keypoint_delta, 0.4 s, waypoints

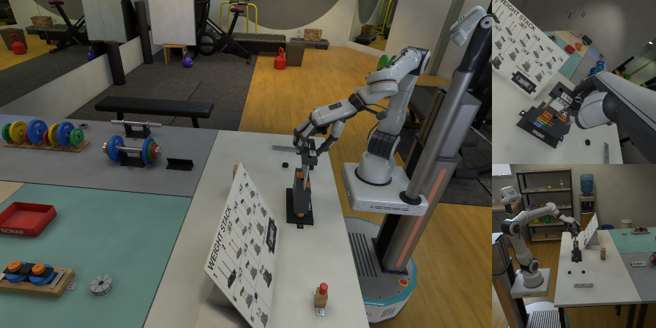R 264 545 904, -12 99 3, -99 -12 4, 43, tips 30 65 173, 34 130 180, 5 129 179, -14 53 83, -30 54 77. Base. Camera 807, 1 56 83, 100 -3 0

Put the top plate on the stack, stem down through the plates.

R502559497483498508511500506t502532482i500484501m500486499r500500500l501500501 B500500500
